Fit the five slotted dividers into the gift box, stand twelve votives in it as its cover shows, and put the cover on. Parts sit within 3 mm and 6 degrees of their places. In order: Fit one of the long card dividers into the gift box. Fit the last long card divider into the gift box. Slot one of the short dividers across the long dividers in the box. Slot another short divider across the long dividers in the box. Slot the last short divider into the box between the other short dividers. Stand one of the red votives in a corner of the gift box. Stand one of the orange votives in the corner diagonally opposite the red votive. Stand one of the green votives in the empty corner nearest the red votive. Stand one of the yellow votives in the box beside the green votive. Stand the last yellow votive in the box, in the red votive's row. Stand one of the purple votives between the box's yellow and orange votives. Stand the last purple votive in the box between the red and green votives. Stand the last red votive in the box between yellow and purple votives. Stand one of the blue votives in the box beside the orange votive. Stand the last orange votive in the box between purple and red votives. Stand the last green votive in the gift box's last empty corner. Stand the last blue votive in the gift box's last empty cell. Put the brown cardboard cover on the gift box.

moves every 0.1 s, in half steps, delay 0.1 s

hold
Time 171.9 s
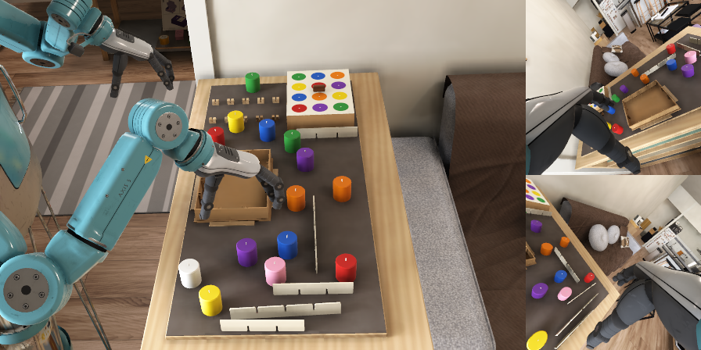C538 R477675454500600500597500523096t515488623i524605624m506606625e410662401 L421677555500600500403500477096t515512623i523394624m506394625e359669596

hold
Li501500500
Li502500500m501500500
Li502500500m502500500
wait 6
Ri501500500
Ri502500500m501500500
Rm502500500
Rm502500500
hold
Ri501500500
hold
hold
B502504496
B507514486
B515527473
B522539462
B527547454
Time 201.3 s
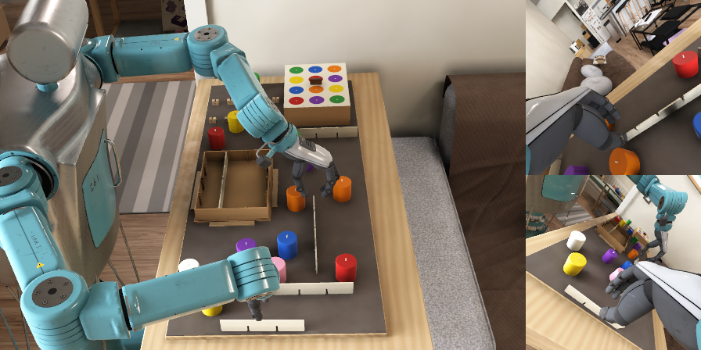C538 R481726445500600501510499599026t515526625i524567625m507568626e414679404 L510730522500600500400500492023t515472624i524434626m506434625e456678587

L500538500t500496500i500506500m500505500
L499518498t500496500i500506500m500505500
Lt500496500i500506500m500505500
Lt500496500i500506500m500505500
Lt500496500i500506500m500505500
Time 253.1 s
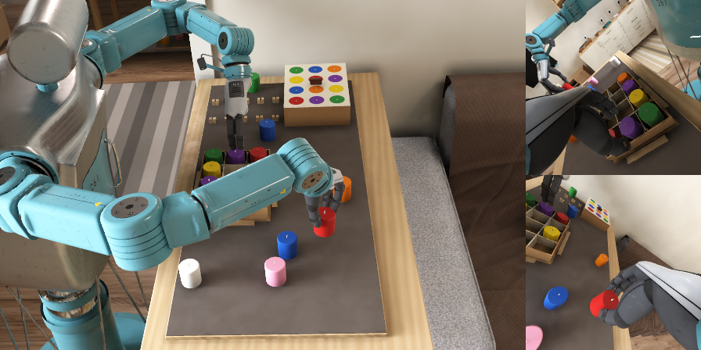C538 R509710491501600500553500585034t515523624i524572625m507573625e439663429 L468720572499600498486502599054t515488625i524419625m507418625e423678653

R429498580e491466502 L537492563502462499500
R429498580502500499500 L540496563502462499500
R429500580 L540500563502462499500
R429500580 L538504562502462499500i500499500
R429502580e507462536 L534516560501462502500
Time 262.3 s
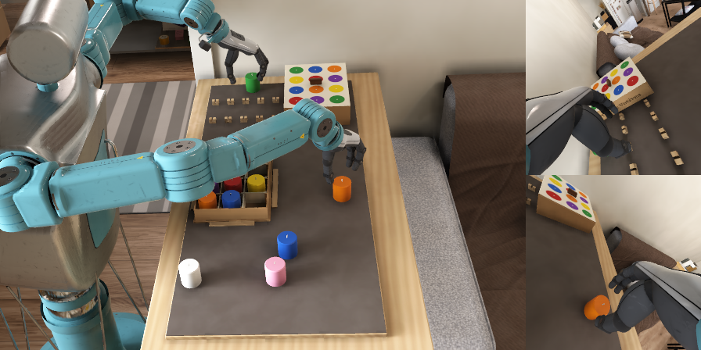C538 R526725536500600500573500569056t515512624i524582625m507582625e452673476 L472719641500600499405500470056t514489624i524418625m507418625e383679666

L508520600500470500500e486508502
Re498494501 L506528576503476500500e493510501
L503530547503484500500
R500496500 L501518523502492499500
hold
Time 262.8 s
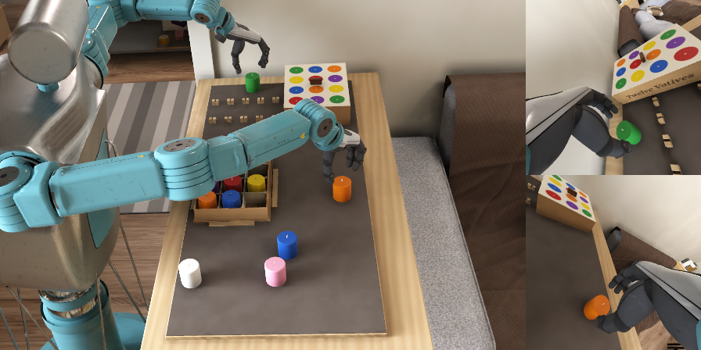C538 R526725537500600500573500569056t515512624i524582625m507582625e452672476 L473725658500600500412500453056t514489624i524418625m507418625e380680666

hold
hold
hold
hold
R500520500t500506500i500494500m500494500
R500540500t500512500i500489500m500489500
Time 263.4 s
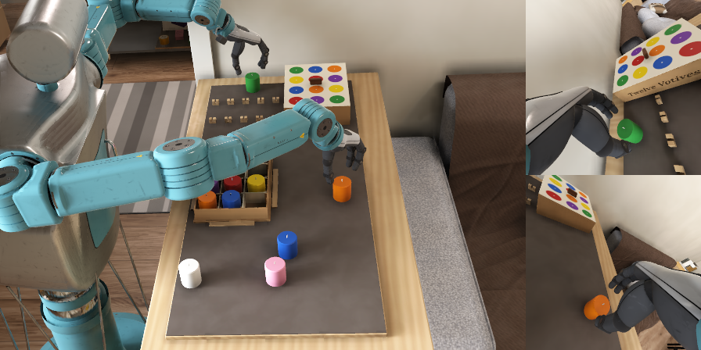C538 R526726536500600500573500569055t515512624i524582625m507582625e452673476 L473726659500600500412500453056t514489624i524418625m507418625e380680666

R500540500t500512500i500488500m500488500
R500526500t500503500i499499500m500499500
R500512500t500505499i499499499m500498499
Rt501509498i499497499m499497498
hold
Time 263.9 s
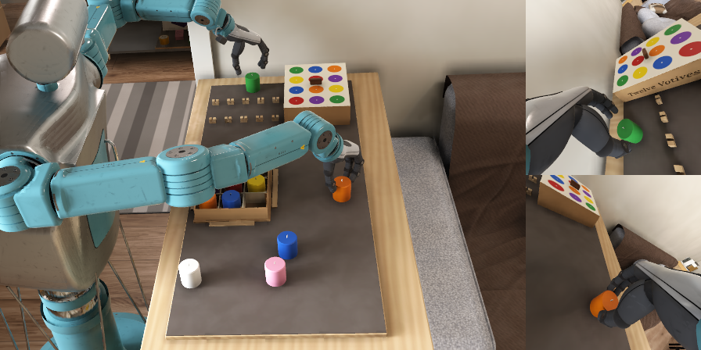C538 R526733536500600500573500569036t515522624i523573625m507573625e452676476 L473726659500600500412500453056t514489624i524418625m507418625e380680666

R500500500t500508499i500495500m500495499
Rt500508499
R500498500i500495499m500495499
R500482500t500509498i499495499m500494499
R500460500
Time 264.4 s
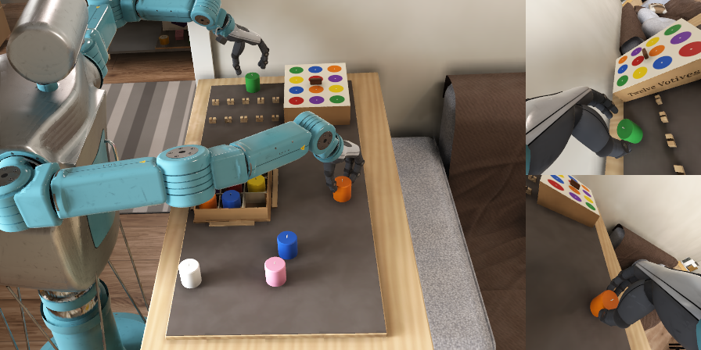C538 R526733536500600500573500569035t515522624i524572625m506572625e452675476 L473726659500600500412500453056t514489624i524418625m507418625e380680666

R500432500
R494416502
R469418510e492436478
R439434520
R415460524
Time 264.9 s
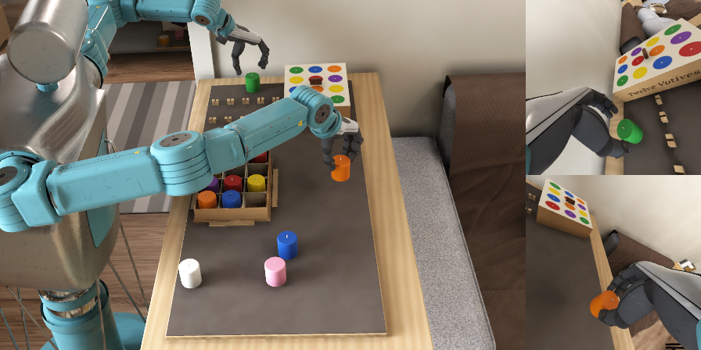C538 R522714538500600500573500569034t515522624i523572625m506572625e451662472 L473726659500600500412500453056t514489624i524418625m507418625e380681666

R402480527500500500500
R397494529e475434474
R393498531e476440486
R393500531e475444498
R395502530
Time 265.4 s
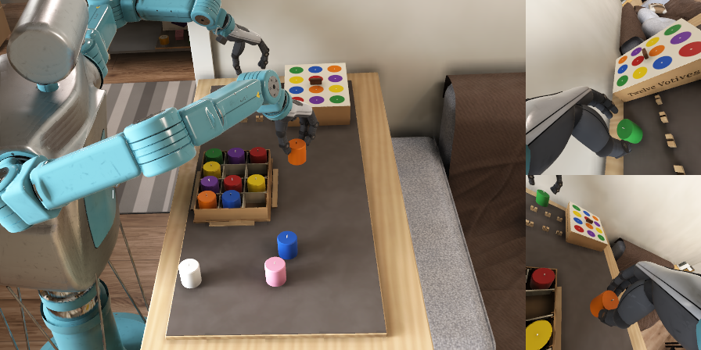C538 R496710545501600500573499569034t515522624i523572625m506572625e445646465 L473726659500600500412500453056t514489624i524418625m507418625e380680666

R398504530
R398510530
R404526528
R418540524
R449548514
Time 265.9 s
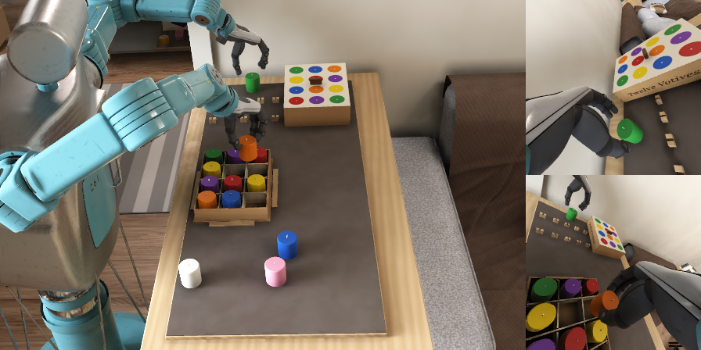C538 R469714553501600500573499569034t515522624i523572625m506572625e440637470 L473726659500600500412500453056t514489624i524418625m507418625e380680666

R480544507e518528509
R496528501e517528499
hold
hold
hold
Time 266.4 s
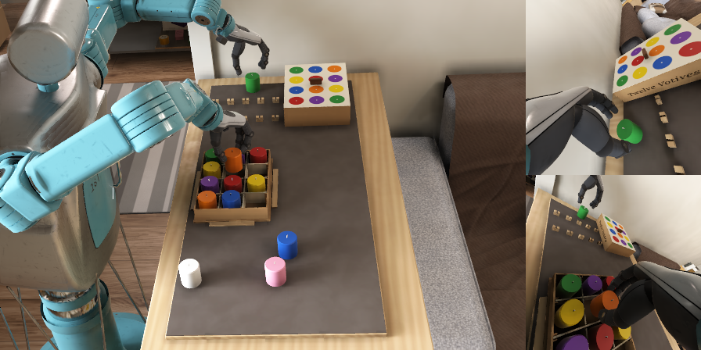C538 R465722554500600500573500569034t515522624i523572625m506572625e442641471 L473726659500600500412500453056t514489624i524418625m507418625e380681666

R501516502 L501520502t501495500i500503500m500503500
R501530502 L503540500t501490500i500509500m500508500
R501538502499500498500e518534503 L502540499t500487500i500512500m500512500
R501536502e520540499 L500524500t500498500i500501500m500501500
R500528500e516534500 L500512500t500495499i499501500m500501499
